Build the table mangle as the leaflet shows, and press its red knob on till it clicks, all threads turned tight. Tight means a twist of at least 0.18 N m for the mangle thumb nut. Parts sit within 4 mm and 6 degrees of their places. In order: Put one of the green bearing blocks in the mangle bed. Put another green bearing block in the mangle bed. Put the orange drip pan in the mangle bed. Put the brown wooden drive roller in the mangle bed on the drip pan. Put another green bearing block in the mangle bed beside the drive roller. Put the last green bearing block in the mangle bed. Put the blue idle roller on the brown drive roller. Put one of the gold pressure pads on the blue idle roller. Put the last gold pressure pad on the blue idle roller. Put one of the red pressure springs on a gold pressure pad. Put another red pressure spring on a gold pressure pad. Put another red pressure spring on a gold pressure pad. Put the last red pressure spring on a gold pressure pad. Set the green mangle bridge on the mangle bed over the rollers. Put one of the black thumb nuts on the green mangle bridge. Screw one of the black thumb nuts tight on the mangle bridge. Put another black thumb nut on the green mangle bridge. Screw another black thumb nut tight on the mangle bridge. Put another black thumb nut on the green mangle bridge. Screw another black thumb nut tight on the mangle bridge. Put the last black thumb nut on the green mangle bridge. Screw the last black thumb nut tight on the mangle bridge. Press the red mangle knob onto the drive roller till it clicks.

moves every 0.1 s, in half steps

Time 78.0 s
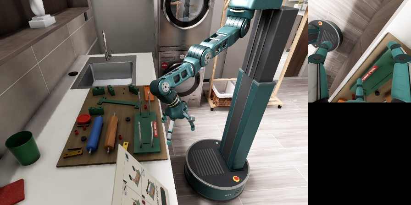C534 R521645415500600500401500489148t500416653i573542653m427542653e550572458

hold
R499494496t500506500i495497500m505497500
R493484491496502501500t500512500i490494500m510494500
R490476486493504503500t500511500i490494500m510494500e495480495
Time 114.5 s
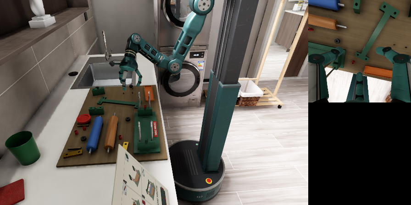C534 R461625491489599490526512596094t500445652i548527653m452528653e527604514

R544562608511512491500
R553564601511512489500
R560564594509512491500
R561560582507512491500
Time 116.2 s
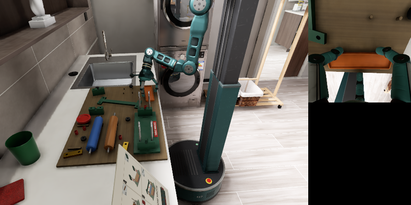C534 R485656524501600500540500591094t500445652i548527653m452528653e552610517

R500520500
hold
hold
hold
R500500500t500509500i493496500m511494500
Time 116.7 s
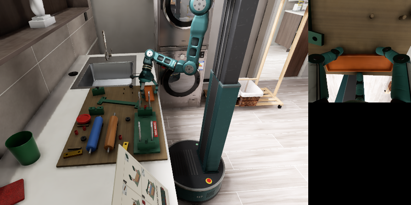C534 R485658524500600500541500591094t500445652i548527653m452528653e553610517

hold
hold
Rm505497499
Rt500502500i497499500m507496499
Rt500503500i496498500m509495498
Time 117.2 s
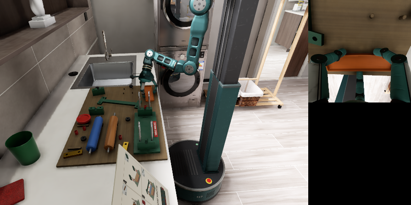C534 R485658524500600500541500591077t500453653i542524653m461522653e553610517

Rt500504499i495497499m510494497
Rt500504499i494496499m512493497
Rt500505499i493496499m512493497
Ri493496499m513492497
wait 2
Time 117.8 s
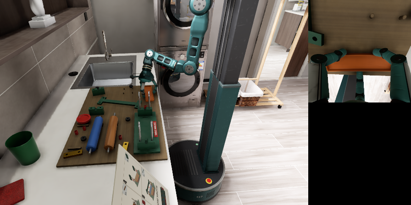C534 R485658524500600500541500591075t500454652i541523652m462522652e553610517

R500480500
R496458500
R472442499499500506500
R448434497499500512500
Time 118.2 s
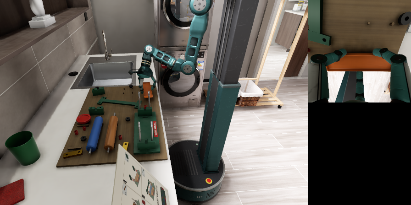C534 R481649524497600500541502591075t500454652i540523652m462522652e551610518

R426420495501500516500
R417408490500500518500
R415400482498498518500
R420396475496498520500
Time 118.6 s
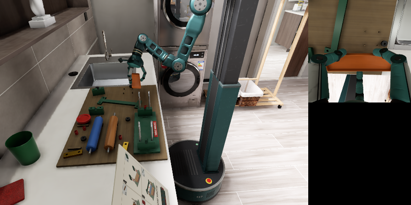C534 R464629521484599499540507592075t500454652i540523652m462522652e536607522

R427392465496498520500
R434390458496498518500
R441390446494498518500
R449392437495498516500
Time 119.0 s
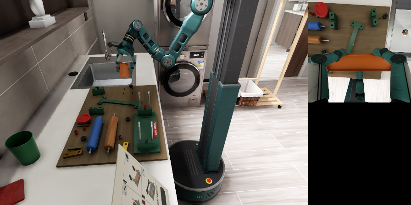C534 R449605511471596496537515592074t500454652i540523652m462522652e520601522

R461398424493498513500
R470402413491498511500
R481412400487498507500
R492424389486500503500
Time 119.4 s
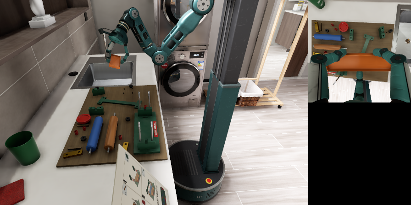C534 R443585491465593488535524591074t500454652i540523652m462522652e506593516

R503446380484500497500
R513468373485502491500
R524494372487502487500
R534516372489502483500
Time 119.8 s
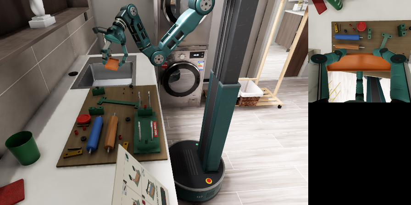C534 R447580464472594480538530588074t500454652i540523652m462522652e502588502

R541542381492504481500
R544562391496504480500
R549580406500504480500
R552592418504504482500
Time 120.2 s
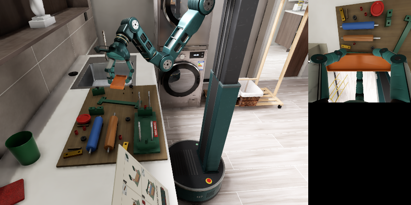C534 R457595441486597479545525586074t500454652i540523652m462522652e510591491

R554604435507502485500
R557610447511500487500
R558616461513500489500
R559618473513498491500
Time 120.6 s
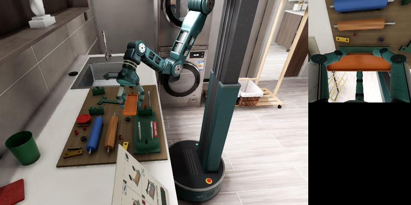C534 R470619431496599488547512587074t500454652i540523652m462522652e523598488

R558614485513496493500
R555608495514496495500
R548594502512496497500
R538576505510496497500
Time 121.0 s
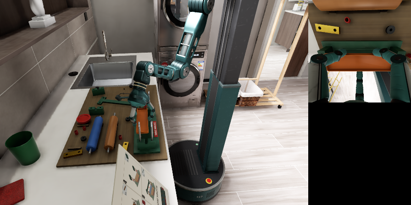C534 R481641430500600498545502589074t500454652i540523652m462522652e533603491

R524556506
R510540503
R504522500500500500500
hold
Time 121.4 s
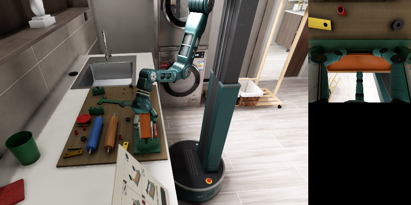C534 R483648431500600500544500590074t500454652i540523652m462522652e536604493

R500498500
hold
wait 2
R498500496505494486500
R499502494511490471500
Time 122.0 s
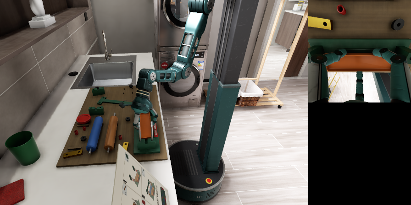C534 R483648431504600501543497590074t500454652i540523652m462522652e534603492

R499502492513488467500
R499502494510490473500
R500500496505496484500
hold
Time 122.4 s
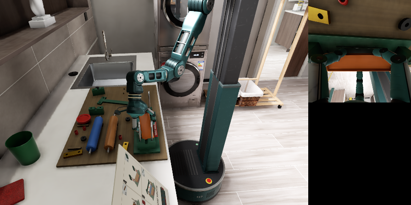C534 R483649429522597509535483592074t500454652i540523652m462522652e525598485

hold
hold
R500498502498500502500
R500500502498502504500
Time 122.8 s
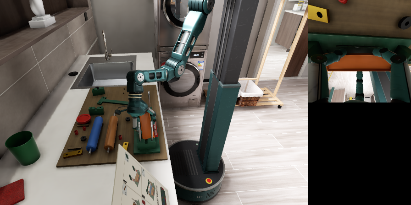C534 R484649430522597509535484592074t500454652i540523652m462522652e525598485

R502504502498502504500
R504508502498502504500
R502512500
R500514500
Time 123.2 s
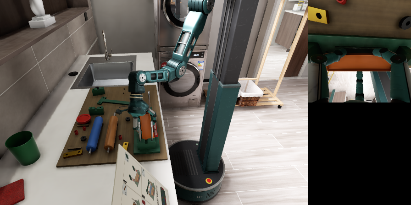C534 R484650430520598507537486592074t500454652i540523652m462522652e527599487

R500516500
R498516500
hold
R502510504t500498501i499500500m502499500
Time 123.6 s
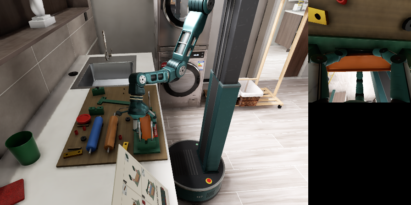C534 R484652430519598506537487592074t500455652i540523652m462522652e527599487

Rt500496502m503498500
Rm505497500
Rm505497500
Rt500499500m502499500
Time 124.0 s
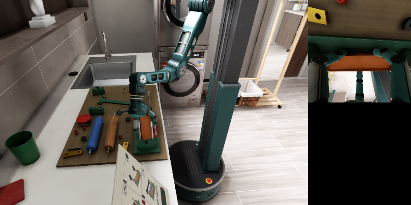C534 R484652430519598505537488592075t500454653i541524653m461523653e528600487

Rt500500499i501500500m499500500
Rt500499499i501501500m499501499
Rt500497500i502501500m498501500
Rt500496501i503502500m498501500
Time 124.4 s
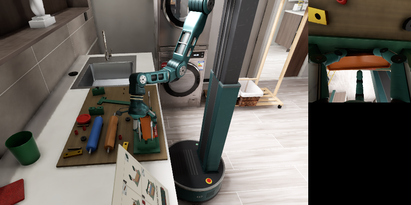C534 R484652430519598505537488592077t500455651i542524653m459524653e528600487

Rt500493501i504502500m497502500
Rt500492501
Rt500492501i501501500
Rt500492501
Rt500491501
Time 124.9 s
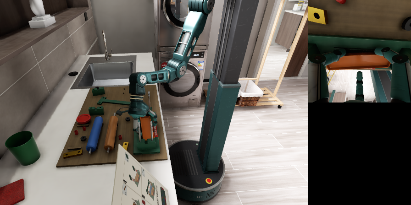C534 R484652430519598505537488592083t500452651i545526653m456525653e528600487

Rt500491501
Rt500491501
Rt500491501
R500506500t500491501
R502488502t500491501
R503472508504496502500
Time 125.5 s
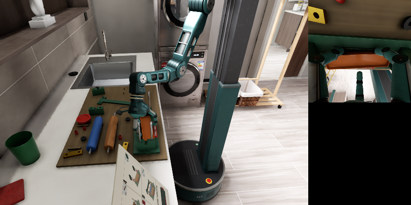C534 R484651431519598506537487592089t500444652i545526653m456525653e528600488

R492468521507482515500t500501500m499501500
R479478536509466529500t500505500
R460486539515452539500t500506500
R445488533518444546500
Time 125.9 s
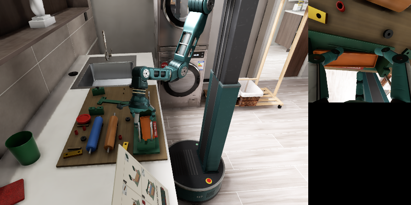C534 R479646437498599514518486597088t500446653i545526653m455526653e531602490

R432484522520440548500
R428480514522438548500
R429474504524438548500
R434470498526438547500
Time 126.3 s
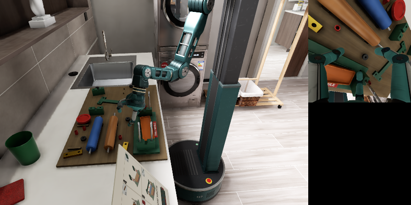C534 R463642440456588519482471594087t500448653i545526653m455526653e532602490

R439466490526438545500
R441462485528438545500
R448460477530438545500
R455460470532436543500
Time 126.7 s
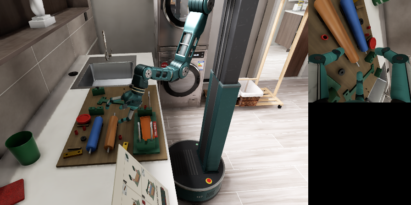C534 R450633437424565507457443570087t500448653i545526653m455526653e532602490

R461462462532436541500
R467464461535438539500
R478468458537438539500
R484470454537438537500
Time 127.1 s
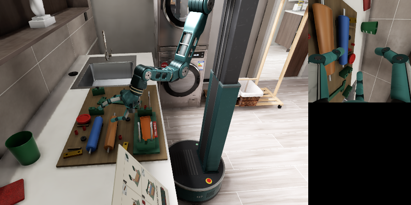C534 R442625428411542481454416531087t500448653i545526653m455526653e531602489

R492476453539438536500
R498480454541438534500
R504488454543438534500
R508492455543438534500
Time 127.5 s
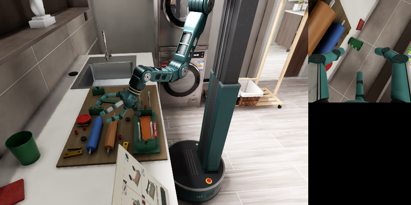C534 R442620417417529452474404486087t500448653i545526653m455526653e530601488

R516500459545440530500
R520506462545440530500
R521514468548440528500
R522520474550442529500
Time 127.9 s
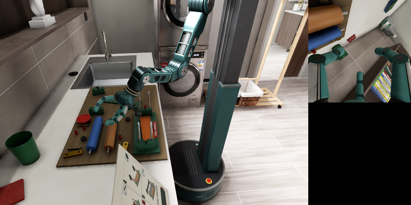C534 R446622408438534429510414450087t500448653i545526653m455526653e529600486

R522524480550442527500
R523530486552442525500
R520532496554444525500
R520534502554444523500
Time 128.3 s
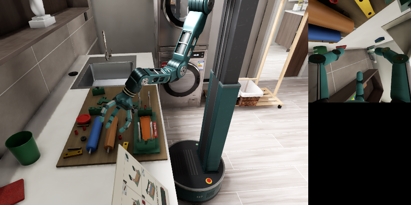C534 R451628405461552424549442435087t500448653i545526653m455526653e528598484

R517534512554444521500
R513536517556444521500
R506534525558446521500
R501532530559448519500
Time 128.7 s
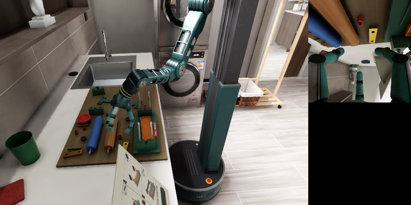C534 R454636409480577439581478445087t500448653i545526653m455526653e526596482

R497530536561448518500
R491524537561448518500
R482516539557452515500
R479510536553456515500
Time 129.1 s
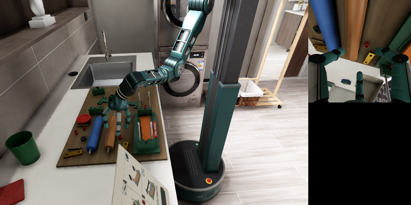C534 R453642418486595471597507477087t500448653i545526653m455526653e523593478

R475504530547462512500
R476500520539470510500
R477498508526480506500
R482496498516488503500
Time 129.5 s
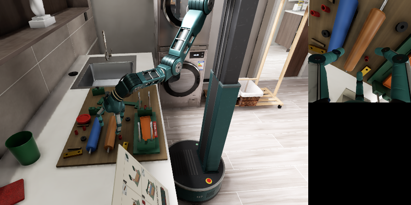C534 R447642423483598496598517503087t500448653i545526653m455526653e520589474

R488498497508494501500
hold
R500500500
hold
hold
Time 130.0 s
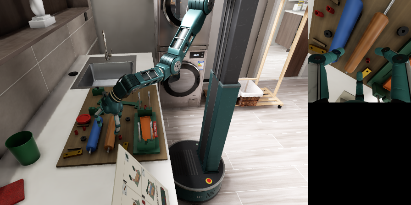C534 R446642423483599499598517506087t500448653i545526653m455526653e518587473

hold
hold
R500500498
hold
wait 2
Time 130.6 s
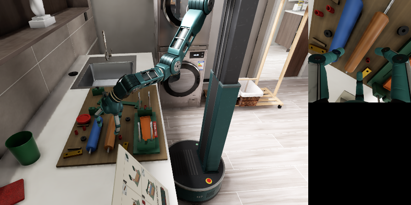C534 R446642422483598499598517506087t500448653i545526653m455526653e518587472

R500518502
R500538502500500502500
R500554502
R500556500
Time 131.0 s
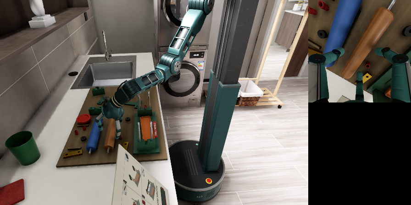C534 R446651423482598499598518506087t500448653i545526653m455526653e518587472

R500546500
R500532500
R500516500
hold
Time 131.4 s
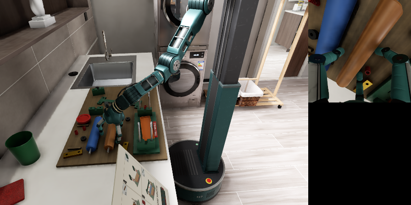C534 R446656422482598499598518506087t500448653i545526653m455526653e517585471

hold
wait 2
Rt500519500i487492500m513493500
hold
hold
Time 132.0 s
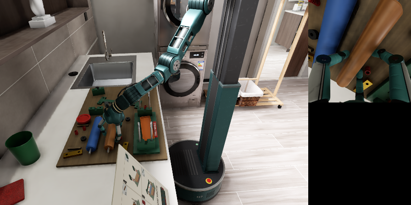C534 R446656423482598499598518506061t500463653i535520653m465520653e517585471

Rt500506500
Rt500508498i495497499m505497499
Rt500511497i494496499m507496498
Rt500514496i492496499m509495498
Rt500516495i491495498m510494497
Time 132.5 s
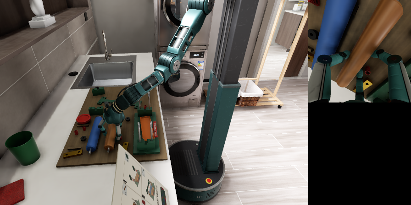C534 R446657423482598499598518506058t500464653i533519653m467519653e517585471

Rt500518494i491495498m511494497
Rt500520493i491495497
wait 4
R500496502
hold
hold
hold
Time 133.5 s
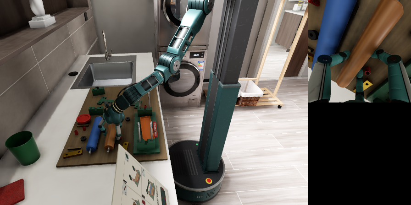C534 R446657423482598499598518506056t500465653i532519653m468519652e517586471

R502476500
R502456500
R498436498t500503499i499500500m501500500
R500418496502502502500t500505499
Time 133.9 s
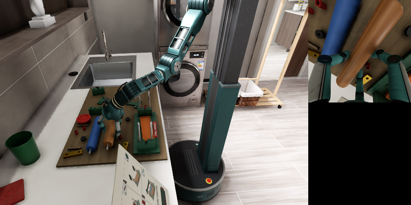C534 R446649423482598498598518506057t500464653i532519653m467519653e518587473

R509394493504502504500t500507499m502499500
R523384492t500511498i497498499m503498500
R547386492504500502500t500514496m505497499
R570398498504500502500t500502499i499500499m502499499
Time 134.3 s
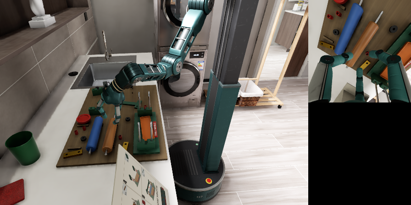C534 R450626421479598500598521505048t500474651i531518652m470518653e521588471

R590414504t500495501i501501500m499501500
R603430511502498498500t500492502
R615450518500498496500
R620476525499500494500
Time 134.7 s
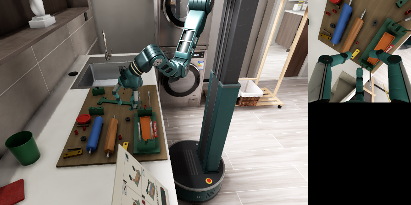C534 R471610423479598500597521507053t500468652i532518652m469518652e530593471

R606522528499500492500
R584564526499500494500
R547596516
R516608505
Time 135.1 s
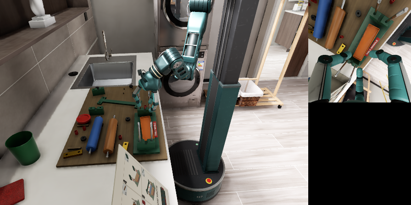C534 R489620428482598498598518506053t500468652i532518652m469518652e541601480

R502598500
R500580500500500498500
R500558500
R500538502
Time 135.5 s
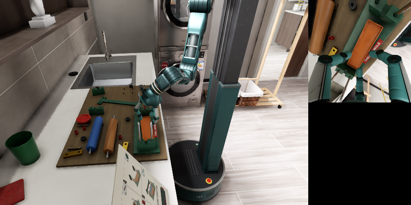C534 R489638428483599499598517506053t500468652i532518652m469518653e544604486

R500518502
hold
hold
R513512493
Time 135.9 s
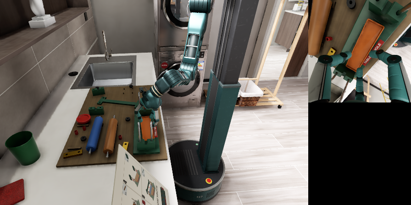C534 R489640428483598499598517506053t500468652i532518652m469518653e544604487

R527528488
R529540489
R523544490
R511540493
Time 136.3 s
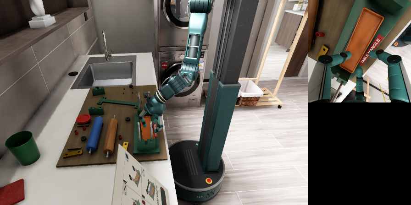C534 R495648425483598499598517506053t500468652i532518652m469518653e547605487

R498530498
R490516501
R488506501
R488500499
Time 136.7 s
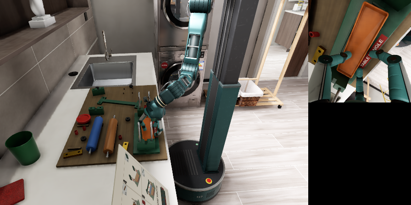C534 R493652425483599499598517506053t500468652i532518652m469518653e546605487

R488498501
R488498501
R488500501
hold
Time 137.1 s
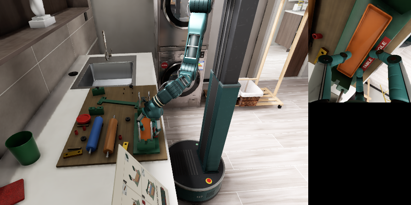C534 R491652425483598499598517506053t500468652i532518652m469518653e545604487

hold
hold
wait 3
R500502500
hold
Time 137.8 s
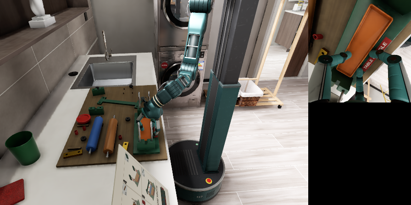C534 R491652425483598499598517506053t500468652i532518652m469518653e545604487

hold
hold
R500500502
R498500502
R498500504
